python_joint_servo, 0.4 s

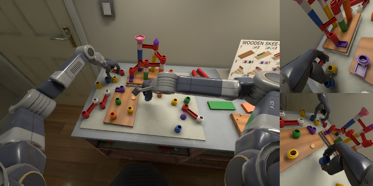R joints 36 84 -96 110 48 -69 67, 476 -63 917, -1 0 -100, 97 26 -1, 23, tips 16 28 124, 24 66 125, 7 67 125, -10 42 56, -22 42 51. L joints 25 73 -69 48 81 -61 -30, 680 140 895, 0 0 -100, -70 71 0, 42, tips 15 -18 125, 24 -75 125, 6 -76 125, -10 -40 66, -21 -39 59. Torso joints 553. Base. Camera 110 -4 1408, 62 -3 -78, -5 -100 0
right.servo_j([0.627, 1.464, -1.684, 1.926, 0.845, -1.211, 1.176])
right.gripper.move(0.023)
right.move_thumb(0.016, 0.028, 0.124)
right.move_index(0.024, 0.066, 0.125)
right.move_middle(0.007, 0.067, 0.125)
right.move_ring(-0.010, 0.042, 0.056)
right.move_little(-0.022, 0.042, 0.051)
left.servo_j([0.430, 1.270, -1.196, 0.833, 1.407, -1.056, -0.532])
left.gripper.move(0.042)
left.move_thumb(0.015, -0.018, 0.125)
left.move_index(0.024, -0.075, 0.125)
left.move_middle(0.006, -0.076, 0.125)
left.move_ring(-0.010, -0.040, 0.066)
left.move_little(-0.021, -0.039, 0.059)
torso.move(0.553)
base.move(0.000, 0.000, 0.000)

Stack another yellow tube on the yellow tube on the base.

right.servo_j([0.364, 1.460, -1.652, 1.699, 0.851, -1.230, 1.205])
right.gripper.move(0.009)
right.move_thumb(0.018, 0.054, 0.115)
right.move_index(0.022, 0.054, 0.121)
right.move_middle(0.006, 0.054, 0.120)
right.move_ring(-0.011, 0.043, 0.056)
right.move_little(-0.021, 0.041, 0.052)
left.servo_j([0.431, 1.271, -1.195, 0.836, 1.407, -1.058, -0.530])
left.gripper.move(0.043)
torso.move(0.552)
